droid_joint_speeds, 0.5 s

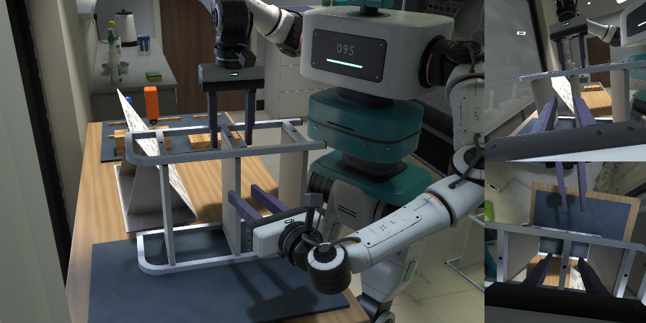R joints 124 20 -113 96 -60 78 4, 441 -69 291, 1 0 -100, 88 -48 1, 65. L joints 65 32 -83 53 -11 82 72, 512 50 231, -23 -97 0, -97 23 -1, 40. Torso joints 378. Base. Camera 1042 621 675, -61 -67 -43, -74 68 0

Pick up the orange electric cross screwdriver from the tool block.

[0.07, 0.05, 0.07, -0.04, 0.05, 0.10, -0.06, 0.49, 0.00, 0.00, 0.00, 0.00, 0.00, 0.00, 0.00, 0.69, 0.000, 0.000, 0.000, 0.000]
